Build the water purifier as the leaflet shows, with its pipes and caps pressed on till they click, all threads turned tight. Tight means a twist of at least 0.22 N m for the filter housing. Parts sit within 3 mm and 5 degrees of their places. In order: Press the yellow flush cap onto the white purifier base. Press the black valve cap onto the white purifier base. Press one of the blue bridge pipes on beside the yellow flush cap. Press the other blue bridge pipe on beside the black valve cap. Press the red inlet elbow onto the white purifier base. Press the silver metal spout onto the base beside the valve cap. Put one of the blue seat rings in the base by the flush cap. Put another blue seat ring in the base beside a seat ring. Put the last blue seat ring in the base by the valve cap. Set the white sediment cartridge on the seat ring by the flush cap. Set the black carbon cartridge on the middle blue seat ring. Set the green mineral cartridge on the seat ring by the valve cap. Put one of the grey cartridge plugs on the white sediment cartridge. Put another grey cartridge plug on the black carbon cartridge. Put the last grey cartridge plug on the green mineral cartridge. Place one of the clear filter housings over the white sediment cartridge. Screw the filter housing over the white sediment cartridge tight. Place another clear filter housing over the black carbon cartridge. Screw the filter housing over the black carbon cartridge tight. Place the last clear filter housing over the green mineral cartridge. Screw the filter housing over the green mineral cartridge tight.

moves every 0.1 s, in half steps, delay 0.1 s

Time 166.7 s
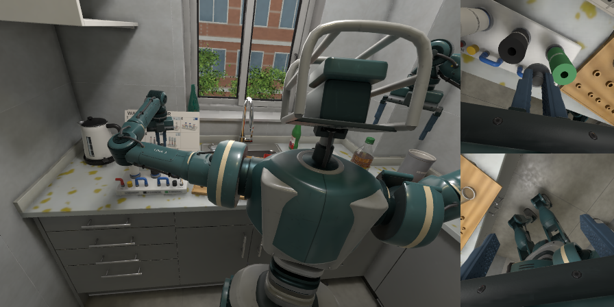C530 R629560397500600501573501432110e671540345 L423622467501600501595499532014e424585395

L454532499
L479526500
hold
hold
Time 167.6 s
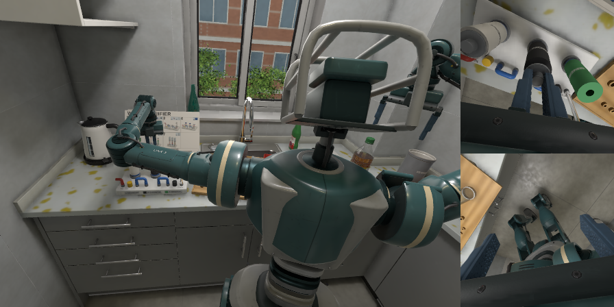C530 R629560397500600501573501432110e671540345 L417628467500600501595500532014e424586393

L502518501501500498500
hold
L501504498
hold
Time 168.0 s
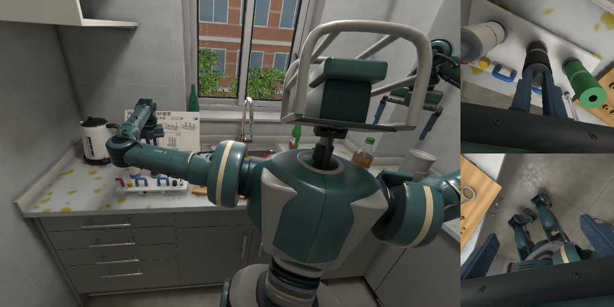C530 R629560397500600501573501432110e671540345 L417631467501600501595499532014e424586393

hold
L500500500500500500515
hold
hold
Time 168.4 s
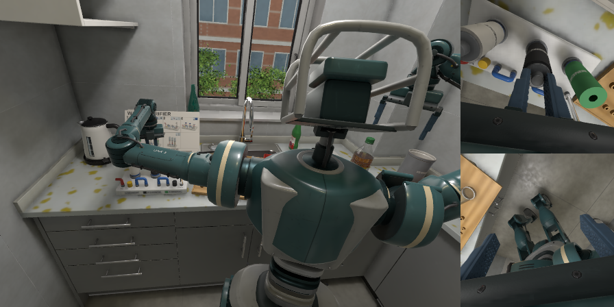C530 R629560397500600501573501432110e671540345 L417631467501600501595499532029e424586393

hold
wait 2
L502478501500500500505
L509458500
L541456500500502500500
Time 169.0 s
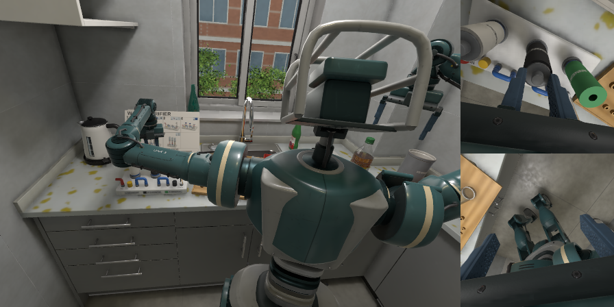C530 R629560397500600501573501432110e671540345 L418627467501600501595499532029e424586393

L575466501499506502500
L596486501499506502500
L603506501500506500500
L605518502501506498500
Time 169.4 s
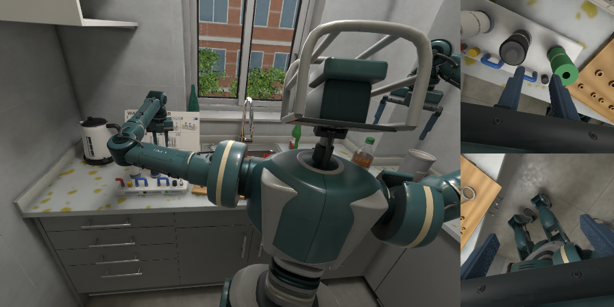C530 R629560397500600501573501432110e671540345 L433623467500600501596500529034e425586395

L605524502499508497500
L603526501498508499500
L601528500500506500500
Re501500498 L600528502500506500500e517500539
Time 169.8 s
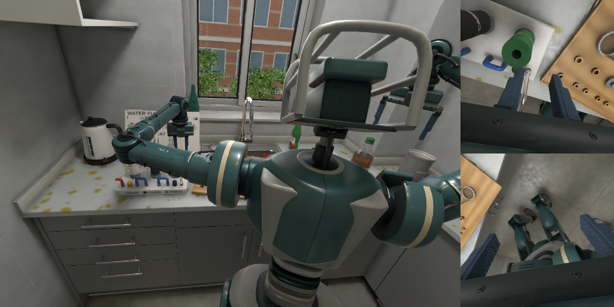C530 R629560397500600501573501432110e671539345 L458628468500600501597500524034e427587401

L602528503498506499500
L602526503501506498500
L601530500501508498500
L600532502501508498500
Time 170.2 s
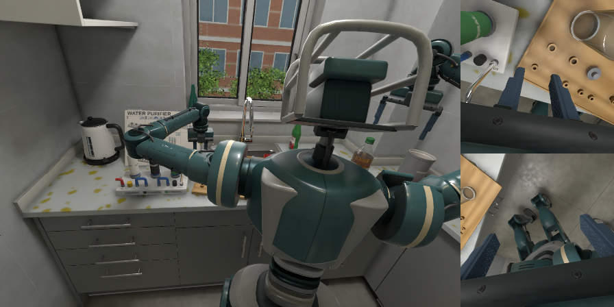C530 R629560397500600501573501432110e671539345 L477634469500600501598500520034e432588412

L600536502498506499500
L598540502498506499500
L591546501500506500500e546514553
L584558502501506498500e543518545
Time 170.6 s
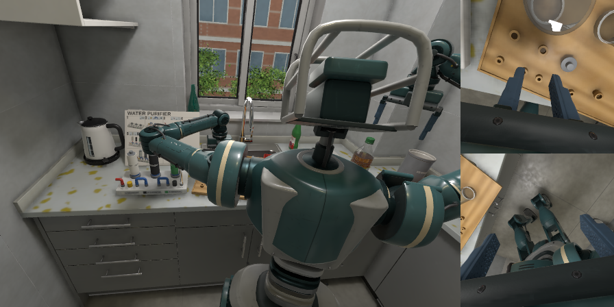C530 R629560397500600501573501432110e671539345 L500643469500600500599500515034e441591424

L571566501501504498500e544520541
L546564501e530526524
L525552500500502500500e516524512
L509530500e507512504
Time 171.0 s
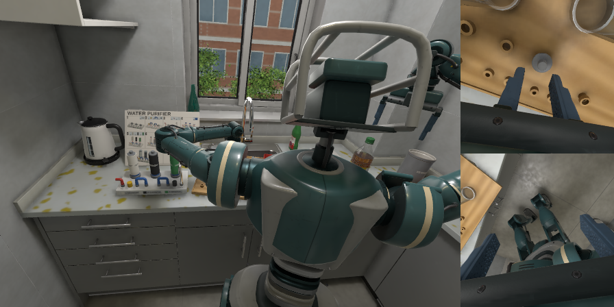C530 R629560397500600501573501432110e671539345 L511656470500600500599500513034e448596430

Le498504499
hold
hold
L500518500
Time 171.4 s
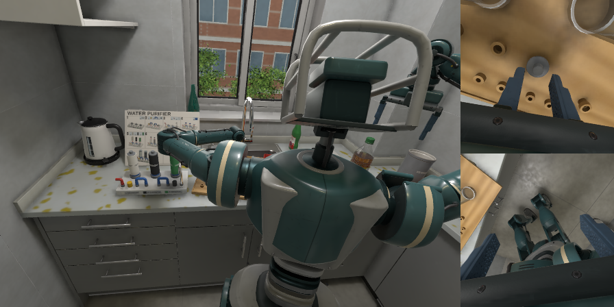C530 R629560397500600501573501432110e671539345 L511658470500600500599500512034e448597430

L502538501
L501540498
L500526500
L500512500
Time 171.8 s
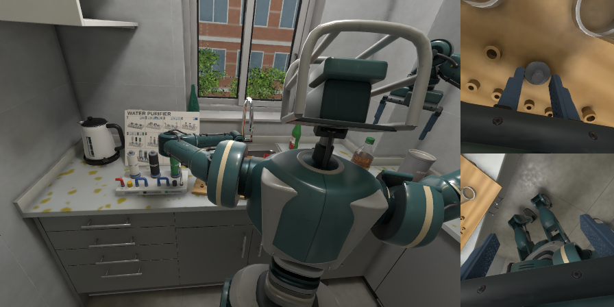C530 R629560397500600501573501432110e671539345 L511665470500600500599500512034e449599430

hold
hold
L500500500500500500466
hold
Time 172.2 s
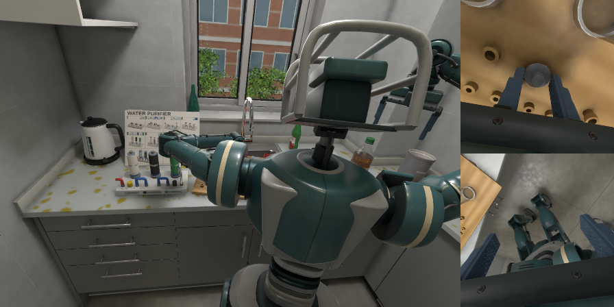C530 R629560397500600501573501432110e671539345 L511665470500600500599500512025e449599430

hold
hold
hold
hold
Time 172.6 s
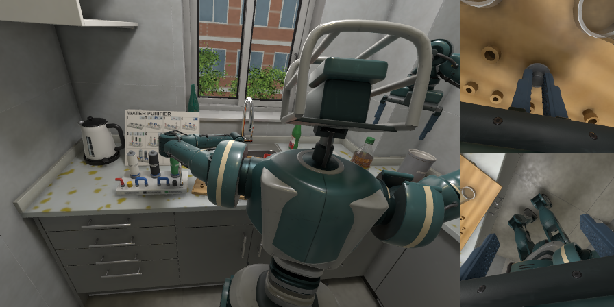C530 R629560397500600501573501432110e671539345 L511665470500600500599500512014e449599430

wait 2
L500484500
L496466500
L477450501
L456444500
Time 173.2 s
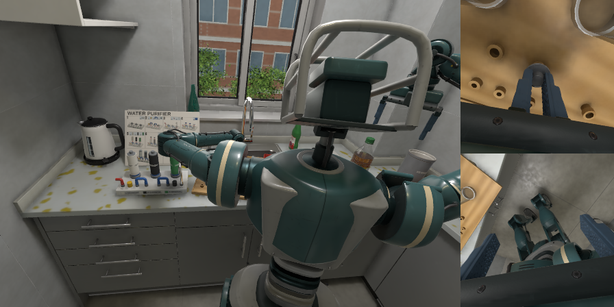C530 R629560397500600501573501432110e671539345 L510659470500600500599500512014e447597429

L435440502
L419442500
L410444500
L408448501
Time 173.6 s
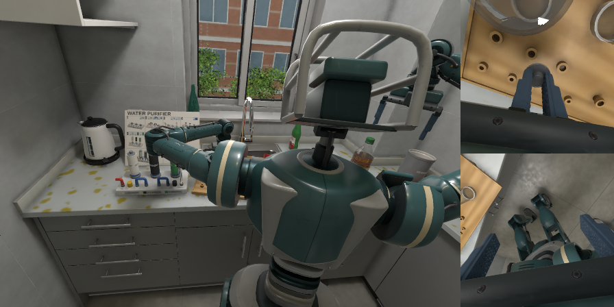C530 R629560397500600501573501432110e671539345 L494646470501600500599499512014e438592420

L407450502
L405452501
L403452500
L403456500
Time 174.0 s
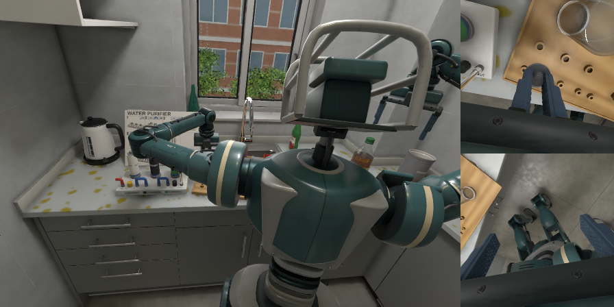C530 R629560397500600501573501432110e671539345 L471634470501600500599499512014e430588409

L402458502
L402458502
L401462501
L405472501
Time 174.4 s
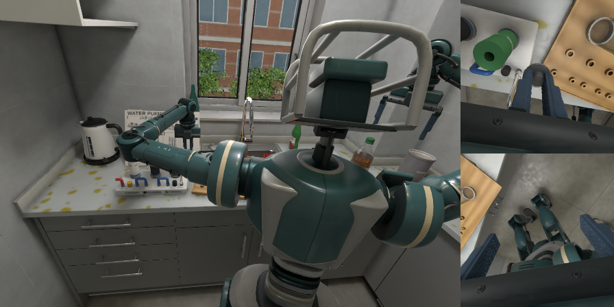C530 R629560397500600501573501432110e671539345 L453627469501600500599499512014e427586401

L424490501
L447508500
L472512500
hold
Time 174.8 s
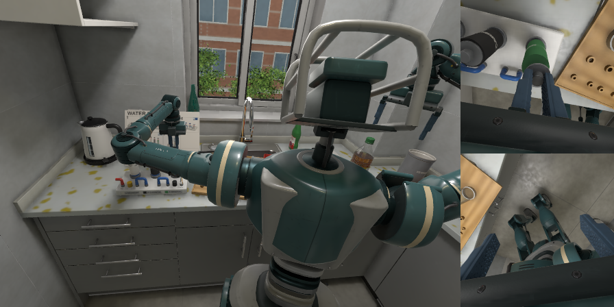C530 R629560397500600501573501432110e671539345 L440627469501600500599499512014e425586398

hold
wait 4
L502500501
hold
hold
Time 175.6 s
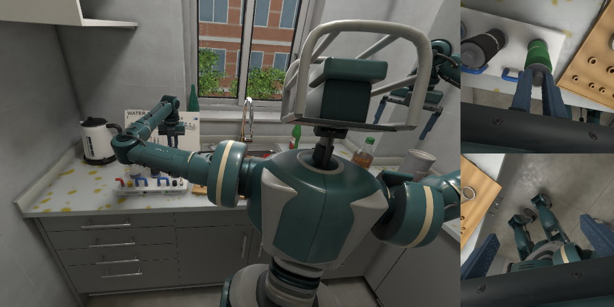C530 R629560397500600501573501432110e671539345 L440627469500600500599499512014e425586398

hold
L502510501
L502520501
L502522501
L500518500
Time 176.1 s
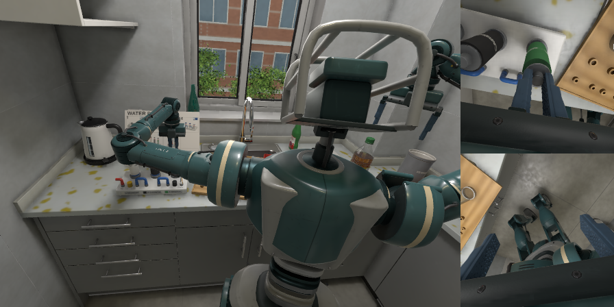C530 R629560397500600501573501432110e671539345 L441630470500600500599500512014e425586398

hold
L500504500
L500500500
hold
L500500500500500500515
hold
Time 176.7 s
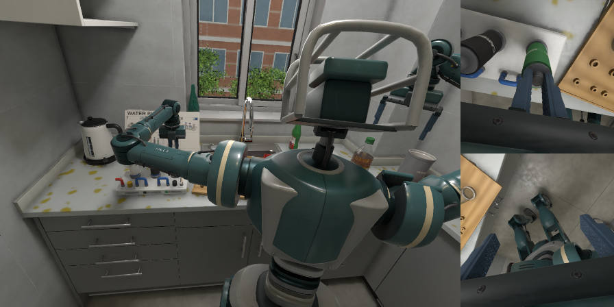C530 R629560397500600501573501432110e671539345 L441631470500600500599500512017e425586397

hold
hold
hold
hold
L502478501500498500540
